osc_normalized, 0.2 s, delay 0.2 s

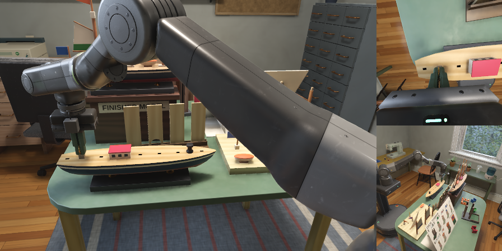R 604 477 121, 0 0 -100, -6 -100 0, 3. Base. Camera -97 303 524, 88 -18 -44, -19 -98 2

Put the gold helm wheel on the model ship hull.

[0.000, 0.000, 0.000, 0.000, 0.000, 0.000, 0.59, 0.000, 0.000, 0.000]
